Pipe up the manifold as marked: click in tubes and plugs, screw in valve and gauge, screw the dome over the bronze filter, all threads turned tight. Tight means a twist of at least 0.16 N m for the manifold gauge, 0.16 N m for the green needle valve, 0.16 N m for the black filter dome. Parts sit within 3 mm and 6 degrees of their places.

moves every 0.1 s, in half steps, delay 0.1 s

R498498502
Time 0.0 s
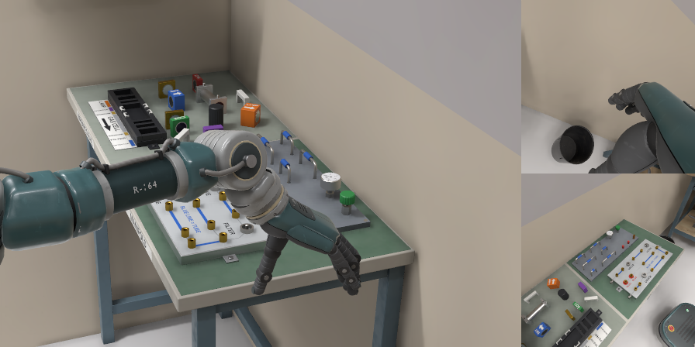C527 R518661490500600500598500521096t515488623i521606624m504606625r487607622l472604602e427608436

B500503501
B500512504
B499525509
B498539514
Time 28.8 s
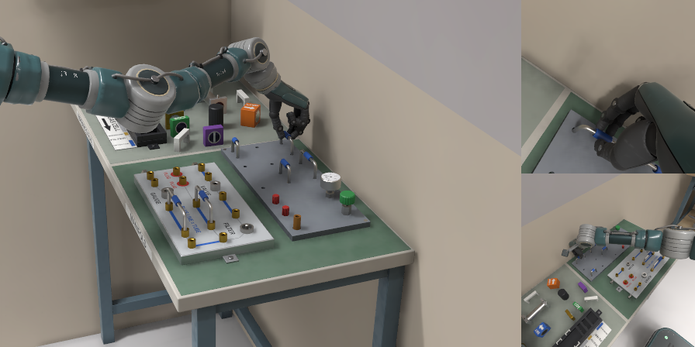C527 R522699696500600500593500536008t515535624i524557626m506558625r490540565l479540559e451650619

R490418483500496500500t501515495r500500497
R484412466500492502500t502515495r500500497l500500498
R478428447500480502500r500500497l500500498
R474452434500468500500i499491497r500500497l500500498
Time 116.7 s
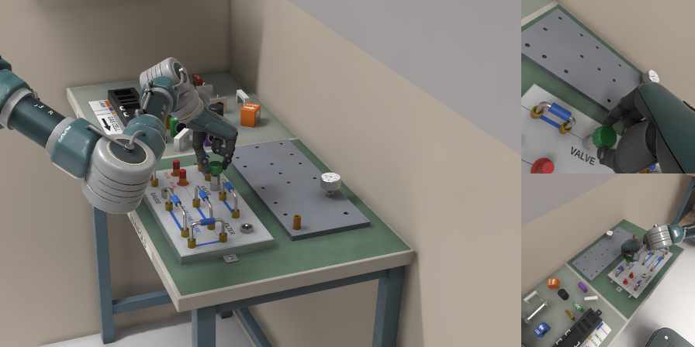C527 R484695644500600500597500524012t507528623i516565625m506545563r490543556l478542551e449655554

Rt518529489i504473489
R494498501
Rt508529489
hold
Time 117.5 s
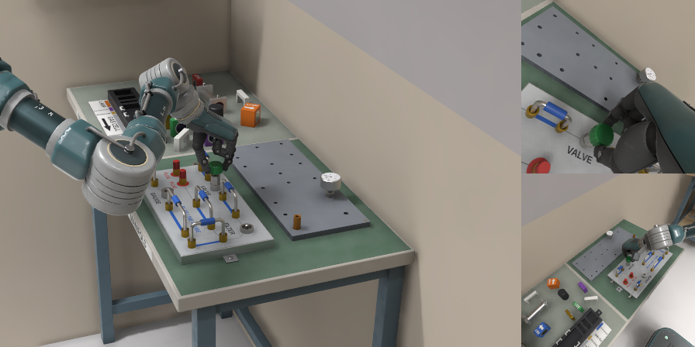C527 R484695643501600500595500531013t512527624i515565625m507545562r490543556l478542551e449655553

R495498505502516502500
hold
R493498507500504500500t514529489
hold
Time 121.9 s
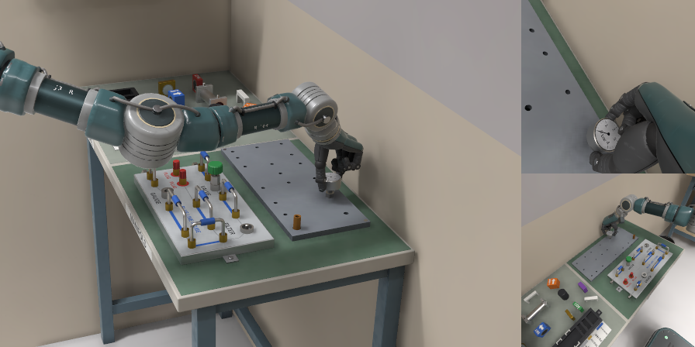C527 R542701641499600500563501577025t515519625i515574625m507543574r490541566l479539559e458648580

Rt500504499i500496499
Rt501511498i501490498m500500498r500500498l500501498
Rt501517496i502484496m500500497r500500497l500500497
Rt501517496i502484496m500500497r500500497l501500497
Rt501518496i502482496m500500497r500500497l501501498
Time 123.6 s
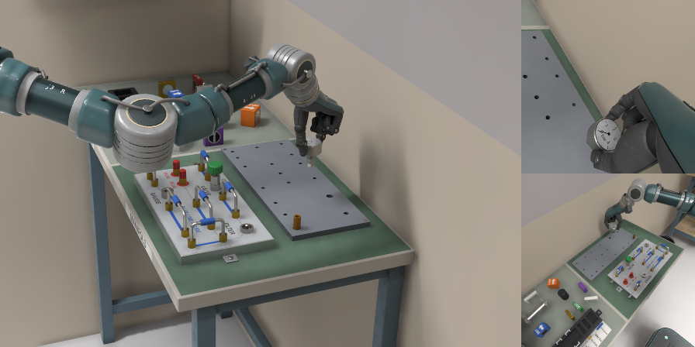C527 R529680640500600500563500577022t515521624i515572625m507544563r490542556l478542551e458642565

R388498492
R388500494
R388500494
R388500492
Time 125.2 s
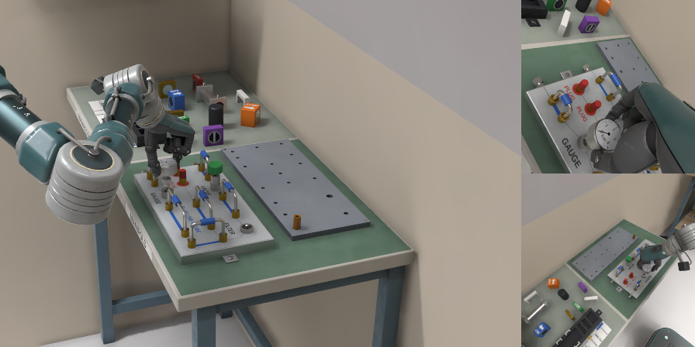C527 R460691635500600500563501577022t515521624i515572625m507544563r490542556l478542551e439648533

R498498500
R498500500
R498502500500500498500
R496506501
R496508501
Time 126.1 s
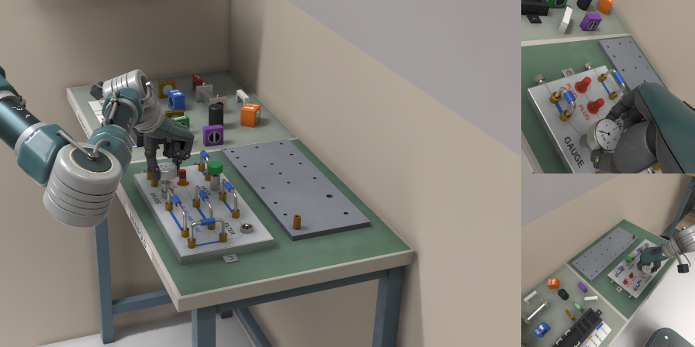C527 R460694634500600500563500578022t515521624i515572625m507544563r490542556l478542551e439649533

R498508500
hold
hold
R496500500500512500500t502520495i503479494m500501500r500501499
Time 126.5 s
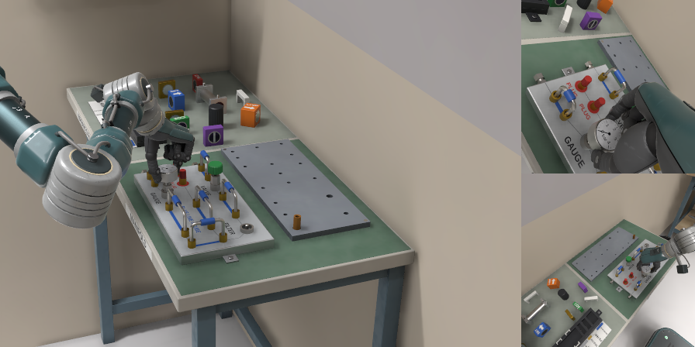C527 R460695634500600500563500578022t514521624i515572625m507544563r490542556l478542551e439649533

R498498500500528500500t502523494i503476493
R496498500498552500500t503524494i503475493
R496498501498574500500i503475492e520538549
R498500502498594500500
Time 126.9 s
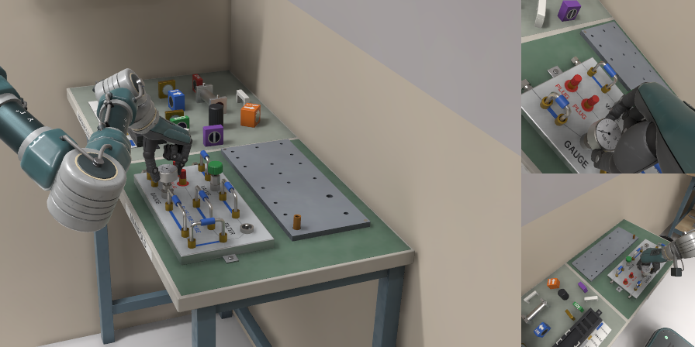C527 R460695634500600500581500558022t515522624i515572625m507545563r490543556l478542551e440652536

R498500502498604500500t502518496i503481495
R496498501498588498500t501506499i501494499
R496498501498564498500t499500500i500501500e514528566
R496498501500550500500t500499500i499501500e536472547
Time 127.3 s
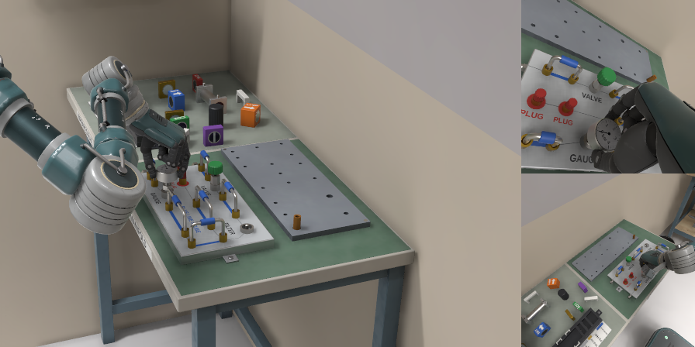C527 R460695634500600500600500498023t514521624i516573625m507545563r490543556l478542551e444664553

R498498502498530500500t500498500i499501500e550430522
R500498498498492500500t501497500i500501500e530430486
R498498498500448502500t501494500i500504500m500499502r500499501l500499501e501444444
R496500500500414502500t501494500m500499505r500499502l500500503
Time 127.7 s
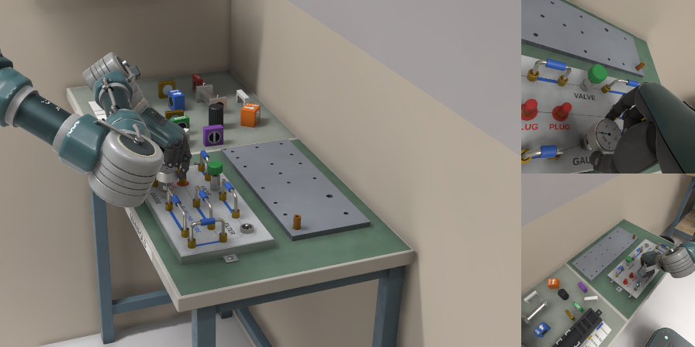C527 R460695635500600499599500489027t514518624i515576626m507545563r490543556l478542551e451654558

R498500500500394500500t500497500m500500506r500498506l500499503
R498498502502388500500m500500506r500499504l501498506
R498496502502390502500t500501500m500500505r500497504
R498498502502398502500m500499505r500498503l500500503e473442442
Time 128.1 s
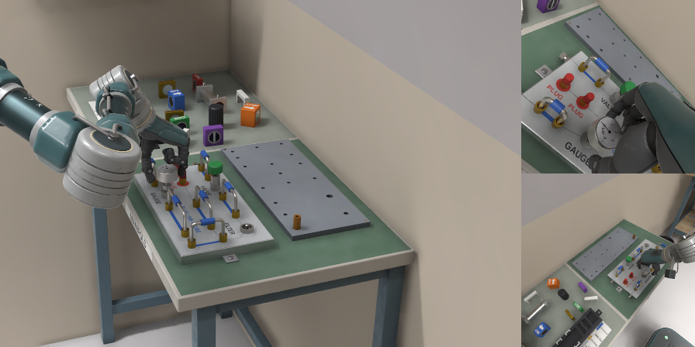C527 R460695634499600498581502559033t515514624i515579626m507544570r490541561l478540556e445645539

R498498502502406500500r500499503l500500502
R500496504504412500500
R500498502504416500500
R502498502502418500500r500501501
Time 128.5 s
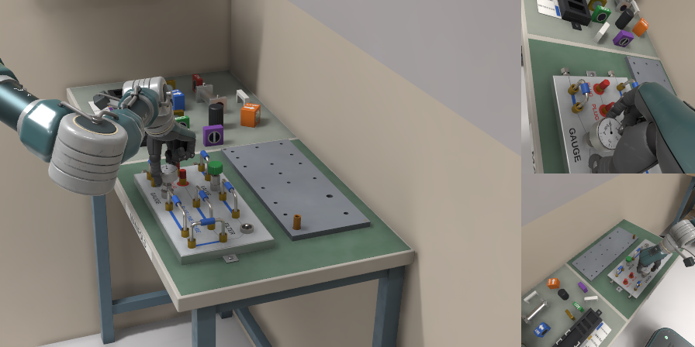C527 R460695634499600498527502596032t515515624i515579626m507543574r490539564l478539559e442635531

R500498502502418500500r500501501
R498496504502416500500r500501501
R496498501502408502500
R496500501500396502500e540514566
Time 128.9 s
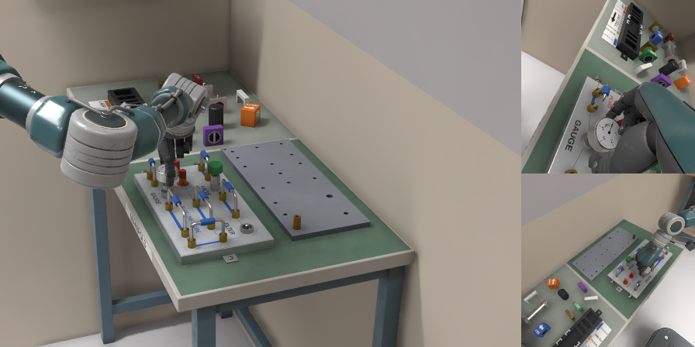C527 R460695634500600499468501595032t515515624i515579626m507543574r490540566l478539559e445635535

R496498503502390502500
R496498503502388500500
R496498501500398500500t500505500i500495500e536504583
R498498500498420500500
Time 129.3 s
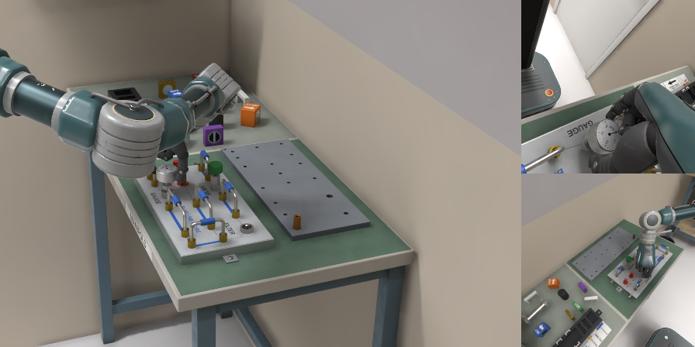C527 R460695635500600500411500545031t515515624i515579626m507543574r490540566l478539559e453638550

R498498500498450500500t500505500i500494500
R498500500500478500500t500504500i500494500
R498500500500494500500t500499500i500494500
Rt500505499i501494499
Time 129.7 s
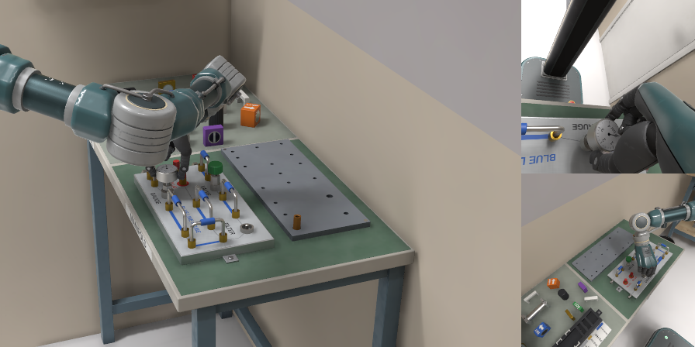C527 R460694634500600500401500516024t515519625i515573626m507543574r490540566l478539559e457638560

Rt501515497i502486496m500500497r500501498l501500498
Rt502522495i503479494r500500497
Rt501517496i502483496m500500497r500500497l501500497
R500500500m500500497r500500497
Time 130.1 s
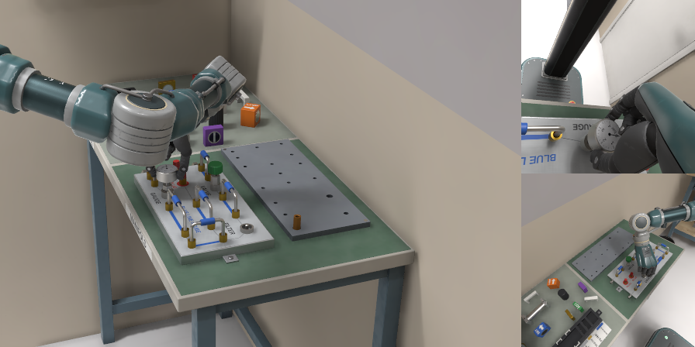C527 R460695634500600500401500516022t515521624i515572625m507544571r490540563l479539557e457638560

Rt500510498i501490498m500500497r500500497l501500498
Ri501489498m500500497r500500497l500500498
Rt501512498i502486497m500500497r500500497l500500498
Rt501509499i502488498m500500497l500500498
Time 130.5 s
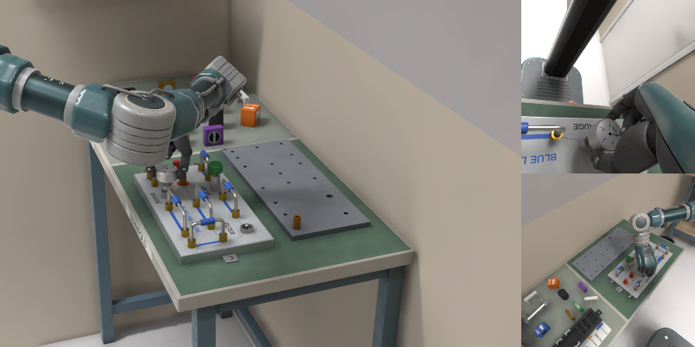C527 R460695634499600500401500516022t515521624i515573625m507544568r490540560l479539554e457638560

R498500502500504500500t501513498i502485497m500500497r500501498l500501498
R498500502498522498500t501515497i502482496m500500497r500501498
R498500500498546498500t501518496i502480495m500501498l500501499
R498502500500576498500t502520495i502478494r500501499l500501499e476496435
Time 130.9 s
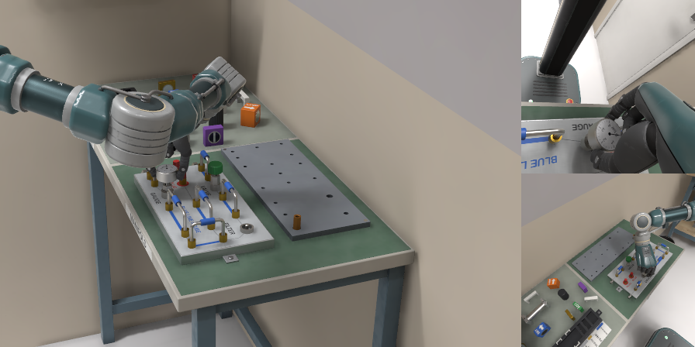C527 R460695634500600499403500526022t515521624i516572625m507544564r490541557l479540552e457638559

R498502500500600498500t503523494i503475493m500501499
R498500500500612498500r499501499l500501499
R500500500500612498500r499501499e454484416
R500500500500604498500
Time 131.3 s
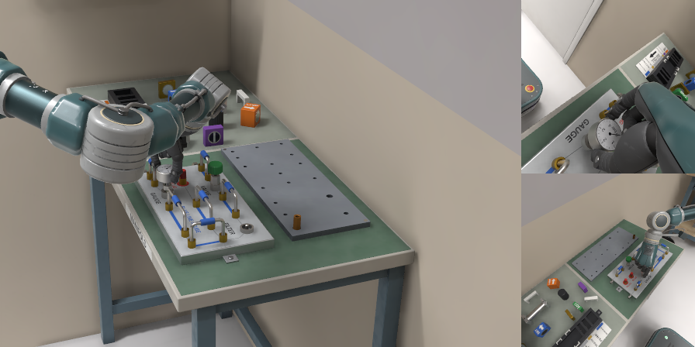C527 R460695634500600499443501582022t515522624i516572625m507545563r490542556l478542551e450637544

R500500500500592498500
R498502500500586498500
R498502500500582498500
R498502500500580500500
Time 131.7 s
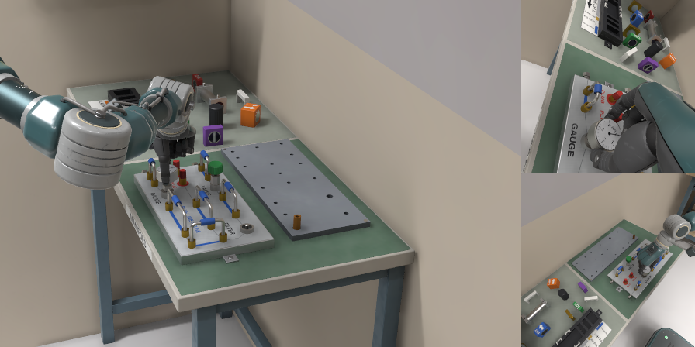C527 R460695634500600499505501600022t516522624i516572625m507545563r490542556l478542551e443634533

R498502500498580500500
R498502500498584498500
R498500500498588498500
R498500500498596498500
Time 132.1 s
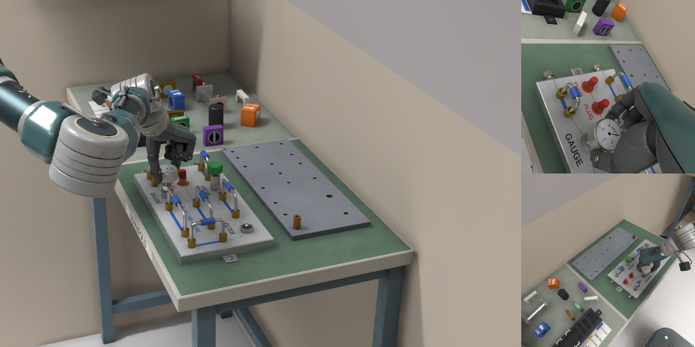C527 R460695634500600500560500580022t516522624i516572625m507545563r490542556l478542551e442637532

R498500500498606500500
R498500500498612498500t501520495i502478494r500501500
R498500500498612498500t500518496i501480495e539550606
R498500500498596498500t500508499i500492499
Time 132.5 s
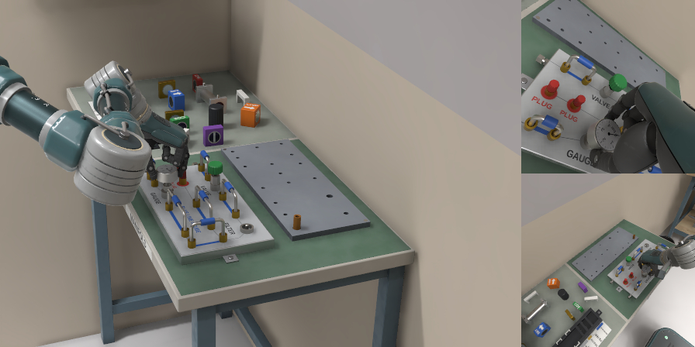C527 R460695634500600500598500517022t516521624i516572625m507545563r490543556l478542551e448647545

R498500500498572500500t501500500i500501500r500499500e519522571
R496500500498524500500t501500500i501502500e515486524
R498500500498476500500t501499500i501502500
R498500498498432502500t500498500i500502500
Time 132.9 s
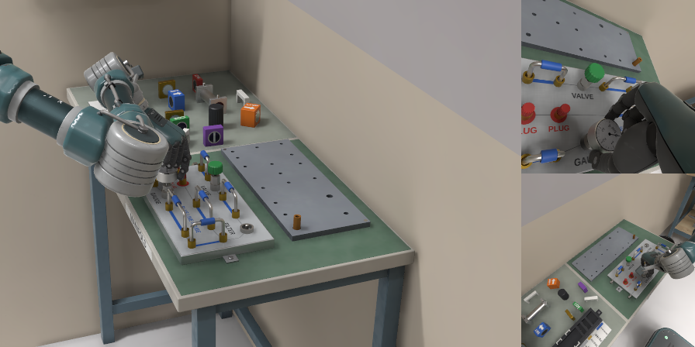C527 R460695635500600500598500481026t517519625i516574626m507545563r490542556l478542551e453651559

R498498500500404502500t499496500i500504500m500500501
R496498500502388502500m500499505r500498503l500499501
R496498501502386500500t499497500i499503500m500498507r500499506l501498505
R498498502502392500500t499499500m500499507r500499505l500499504
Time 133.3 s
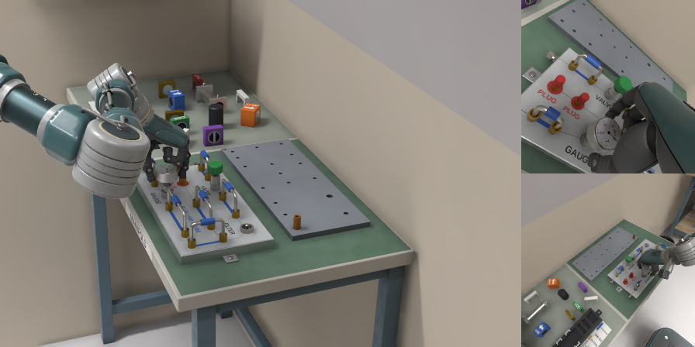C527 R460695634499600498588502547031t516515625i516578626m507544566r490541558l478541552e448642542

R498498502502402500500m500500506l501499506
R498496502502410500500r500500502
R498496502504416500500m500500503r500500502l501499503
R500498502504420502500r500500502
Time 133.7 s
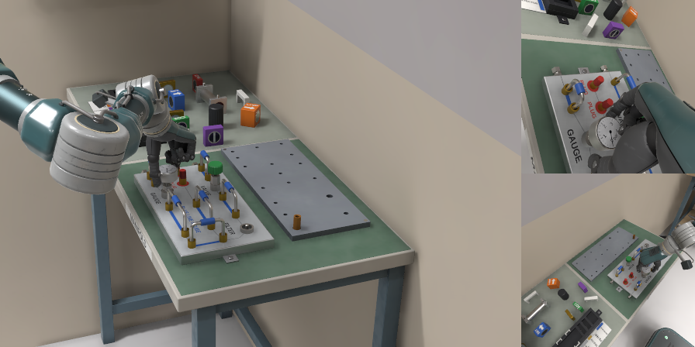C527 R460695634500600498538502592032t516515625i515579626m507543573r490540563l479540558e442635532

R500498502502422502500r500500502l500500501
R500498502502420500500r500500502
R498498502502416500500
R496498501502408500500r500500501e530510546
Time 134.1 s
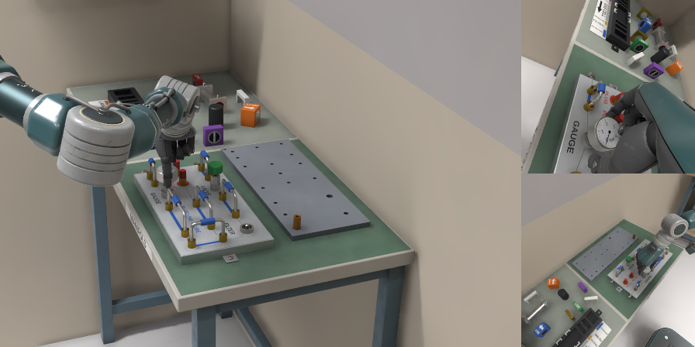C527 R461695634500600499482501598032t516515625i515579626m507543574r490540565l479539559e444633534

R496498503500396500500
R498498504500390502500
R498498502500388502500i500499500e543510590
R496498501500400502500t500505500i500495500
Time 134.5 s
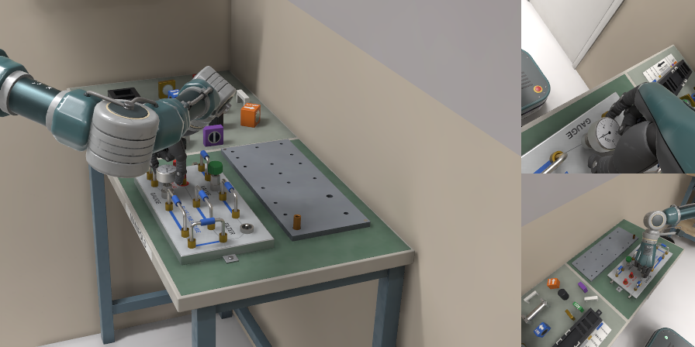C527 R461695634500600499420500561032t516515625i515579626m507543574r490540566l479539559e452636546

R496498500500422500500
R496500500500452500500t500505500i500494500
R498500500500480500500t500505500i500494500
Rt499501500i500499500
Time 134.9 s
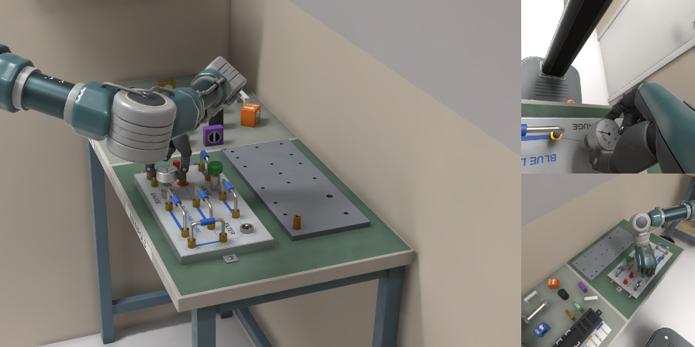C527 R460695634499600500401499516024t516519625i515574626m507543574r490540566l479539559e457637559

Rt500509498i501490498m500500499r500500499l500500499
Rt501518496i502481495m500500497r500500497l500500497
R498500500498514498500t502524493i504475492l501500497
R498500500498536498500i503475493m500500497r500500497e492494471
R498500500500564498500t502524493i503474492m500500497r500500497l501501498
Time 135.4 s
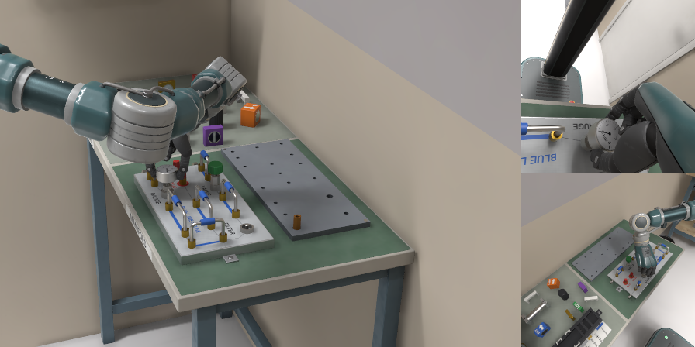C527 R460695634500600499402500519021t515522624i516572625m507543572r490540563l479539557e457637559

R498498500500592498500t503524494m500500497l500500498
R498498500500610498500i503475493m500500497r500500497l500500498e460490414
R500500500500614498500m500500497l500500498
R500500500500608498500m500500497r500501497l500501498
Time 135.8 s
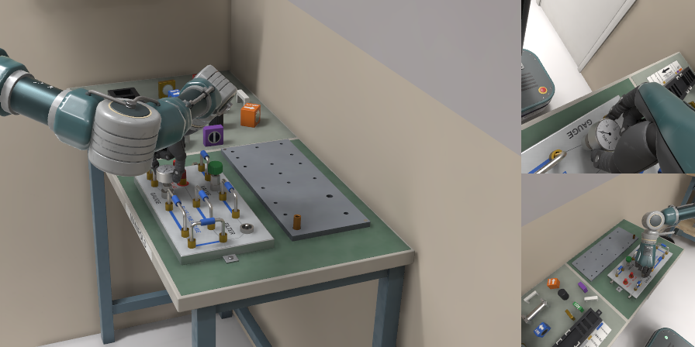C527 R460695634500600499429501571021t515522624i515572625m507543568r490540560l479540555e451635545

R500500500500596498500
R500500500500588498500m500500497l500501498
R498500500500584498500m500501498r500501499
R498500500500580498500
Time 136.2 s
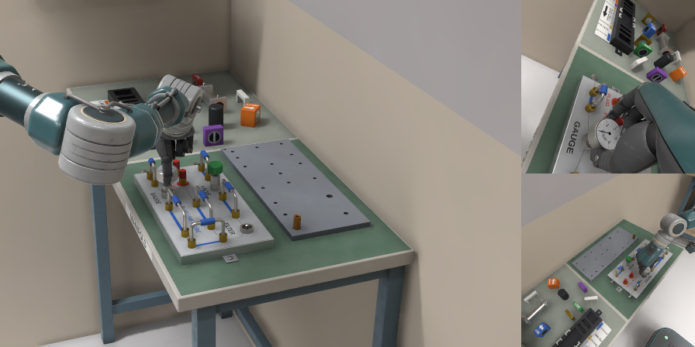C527 R460695634500600499492501600021t516522624i515572625m507543565r490541557l478541552e444633534

R498500500500580500500
R498500500498582500500t501523493m500501499r499501499l500501499
R498500500498586498500
R498498500498592498500
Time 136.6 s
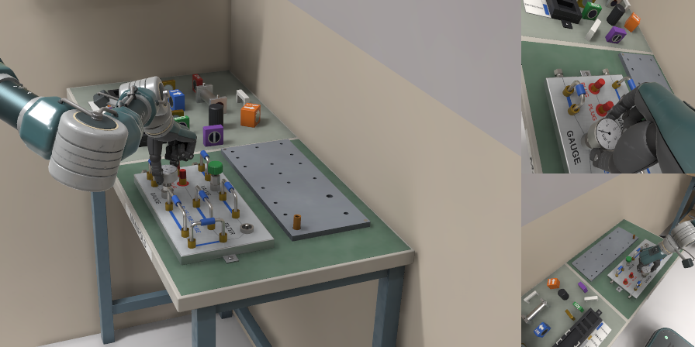C527 R460695634499600499548501588022t516522624i515572625m507545563r490542557l478541551e442635532

R500498500500602498500
R500498500500610498500e540546584
R498498500498614498500
R498498500498604500500t500514497i502486497
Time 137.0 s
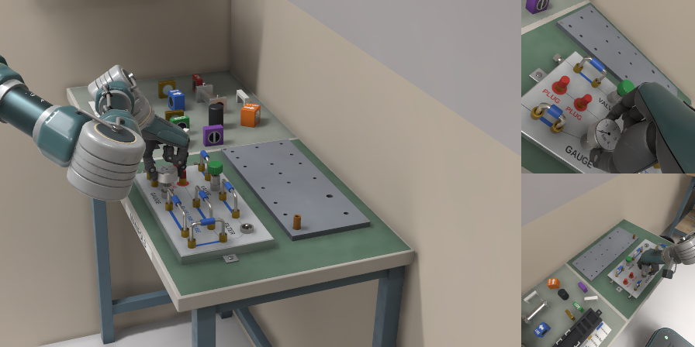C527 R460695634500600500594500535022t517522624i515572625m507545563r490542556l478542551e448643543

R498498500498584500500t500502500i500499500e524530584
R498498500498544500500t501500500i500501500e518496547
R498498500498494500500t501499500i500502500e508472497
R498498498498448500500t501499500i500502500e494460451
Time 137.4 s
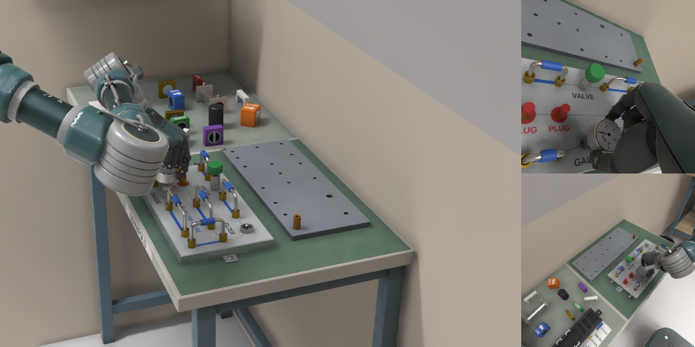C527 R461695635500600500598500478025t516519625i515573626m507545562r490542556l478542551e454649559

R498498498500414502500t500498500i500503500
R496500500500394502500t499495500i500505500m500499504r500498502l500499501
R496500501500386500500t499496500m500499506r500498506l501498505
R496500501502390500500t499498500i500502500m500500506l500498504
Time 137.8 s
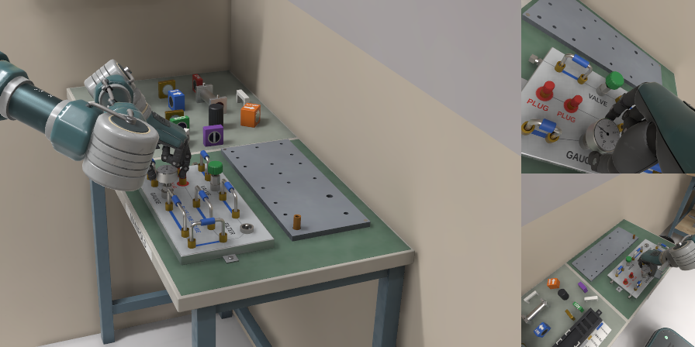C527 R461695634499600499595501530029t517517625i515577626m507545564r490542556l478542551e450641545

R498498502502400502500t499500500m500500506l501499505
R498498502502408502500m499499505r500500502l501499504
R498498502502414500500m499499504r500500502l501499504
R500498502504420500500m500500502r500500502l500500502
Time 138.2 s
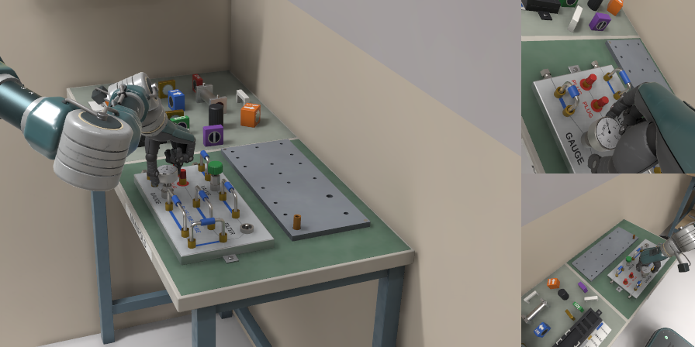C527 R460695634499600498551502586032t516514625i515579626m506544572r490540562l479539557e443634532

R500498500502422502500r500500502l500500501
R500498502502420502500r500500502
R498498502502420500500
R496498503502416500500
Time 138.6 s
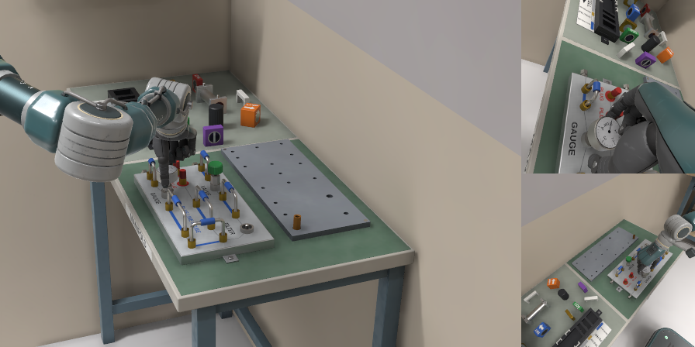C527 R461695634500600498496502600032t515515625i515579626m506544574r490540565l478539559e444631533

R496498501502404500500
R496498501502392502500
R496498501500388502500
R498498502500392502500t500504500i500496500e541506590
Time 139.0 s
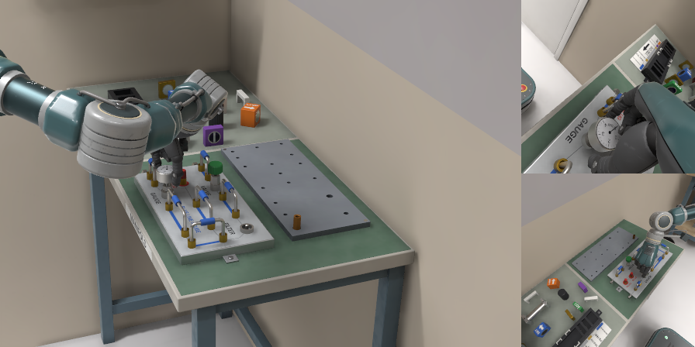C527 R461695634500600500434500575032t515515625i515579626m506544574r490540566l478539559e451635544

R498498502500410500500t500505500i500495500
R498498502500436500500t500505500i500495500
R496500500498466500500t500505500i500494500
Rt500504500i500497500
